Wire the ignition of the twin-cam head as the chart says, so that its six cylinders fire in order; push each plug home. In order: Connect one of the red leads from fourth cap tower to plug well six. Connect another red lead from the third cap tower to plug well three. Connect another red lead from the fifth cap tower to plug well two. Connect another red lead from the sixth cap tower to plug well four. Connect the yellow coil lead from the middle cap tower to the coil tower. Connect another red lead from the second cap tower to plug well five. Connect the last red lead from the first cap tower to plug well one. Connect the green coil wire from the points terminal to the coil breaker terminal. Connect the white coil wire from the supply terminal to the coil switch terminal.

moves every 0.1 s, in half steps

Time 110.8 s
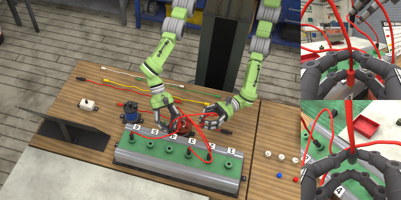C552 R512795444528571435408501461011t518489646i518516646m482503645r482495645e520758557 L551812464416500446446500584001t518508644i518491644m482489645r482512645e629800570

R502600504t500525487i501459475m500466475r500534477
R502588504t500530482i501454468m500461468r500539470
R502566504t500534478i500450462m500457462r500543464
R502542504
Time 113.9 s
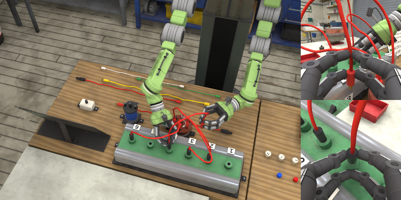C552 R511823445528569433408500462011t518490646i518516646m482503645r482495645e520770559 L551812464416500446446500584001t518508644i518491644m482489645r482512645e629799570

Rt500513494i500480492m500482490r500518491
Rt500499500i500500501m500500501r500500501
R502516508t500498500i500501500m500501500r500499500
Rt500498501i500501500m500501500r500498500
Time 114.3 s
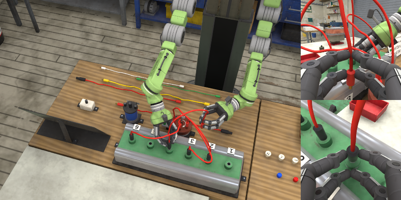C552 R512825447528569434408500462015t518488646i518519647m482506647r482492646e521771560 L551812464416500446446500584001t518508644i518491644m482489645r482512645e629800569

Rt500497500i500500499m500501499r500498499
Rt500494500i500504499m500506499r500493499
Rt500493500i500506499m500512500r500491500 L502496504
Rt500496501i500505500m500512501r500491501
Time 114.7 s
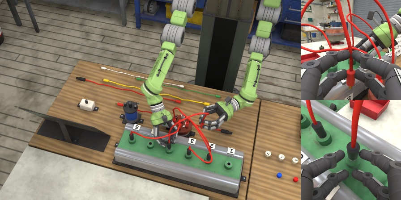C552 R512826447528570434408501462024t518482646i518522646m482511645r482487645e521771560 L551812464416500446446500584001t518508644i518491644m482489645r482512645e629800570

Ri500501500
R501496502i500498500
R499486498i500496500m500502500r500498501
R500474496i500496500
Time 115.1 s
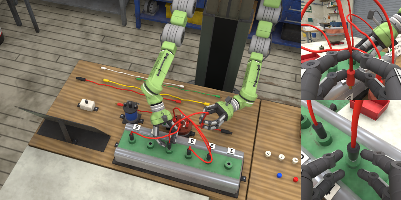C552 R512825446528570434408501462026t518481647i518523646m482519647r482481646e521770560 L551812464416500446446500584001t518508644i518491644m482489645r482512645e629799570

R501466497
R501468502
R501478502
hold
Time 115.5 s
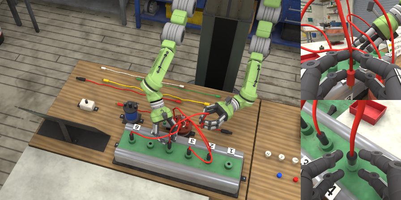C552 R511819446528570434408500462023t518481647i518520646m482519646r482480647e521769560 L551812464416500446446500584001t518508644i518491644m482489645r482512645e629799570

hold
Rt500504500i500498500m500498500r500503500
Rt500506500i500496500m500495500r500506500
Rt500506500
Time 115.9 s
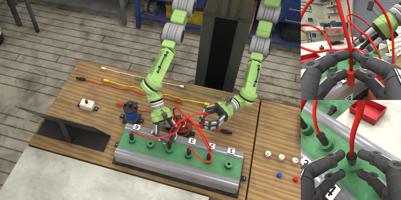C552 R511819445528570434408501462016t518485647i518518646m482517646r482484647e520769560 L551812464416500446446500584001t518508644i518491644m482489645r482512645e629799570

Rt500506499i500496500m500495500r500506499
Rt500506499i500496500m500495500r500506499
Rt500505500i500496500m500495500r500505500
Rt500504500i500496500m500495500r500504500
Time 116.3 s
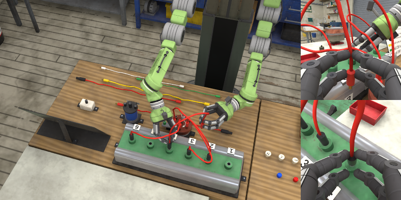C552 R511819446528570434408501462006t518492646i518513646m482511647r482490646e520769560 L551812464416500446446500584001t518508644i518491644m482489645r482512645e629799570

Rt500504500i500496500m500495500r500504500
Rt500505500i500496500m500495500r500505500
Rt500505500i500495500m500495500r500505500
Rt500506500i500499500m500495500r500505500
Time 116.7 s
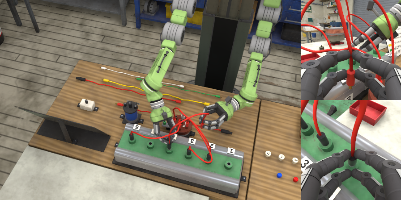C552 R511819446528570434408501462003t518493648i518513647m482507647r482493647e520769560 L551812464416500446446500584001t518508644i518491644m482489645r482512645e629799570

Rt500502499m500494500r500506500
Rt500504498i500496498m500495499r500504499
Rt500521488i500469484m500472483r500528483
Rt500537473i500450462m500453458r500547458
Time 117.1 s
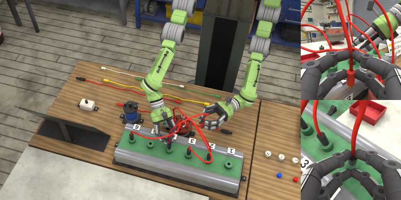C552 R511819446528570434408501462003t518495647i518513647m482505647r482495647e520769560 L551812464416500446446500584001t518508644i518491644m482489645r482512645e629799569

Rt500546458i500442440m500446436r500554436
R501502502t500544461i500442443m500447441r500552441
R502510504t500541465i500444449m500450448r500550448
R503520505t500538470i500447456m500452455r500547455
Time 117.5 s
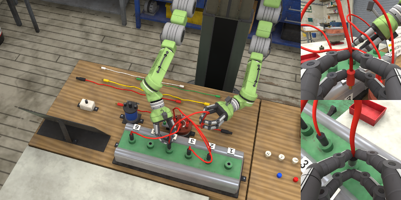C552 R511819445528569433408500462002t518496647i518514647m482505646r482496646e520769560 L551812464416500446446500584001t518508644i518491644m482489645r482512645e629799569

R502530508t500535475i500450463m500455462r500544462
R502538510
R503546512t500536473i500450461m500455460r500545460
R504554514i500449460m500454459r500546459
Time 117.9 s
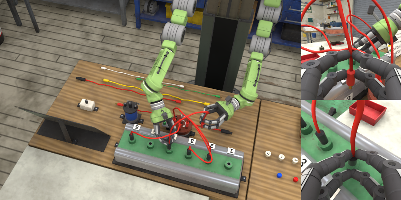C552 R512821446528567432408499462002t518496647i518514647m482505647r482496646e520770560 L551812464416500446446500584001t518508644i518491644m482489645r482512645e629799569

R502556514t500537472i500448459m500453457r500546458
R503564516t500537471i500448458m500453456r500547457
R504572518t500538471i500447457m500452455r500547456
R503576521t500539470i500446455m500452454r500548454
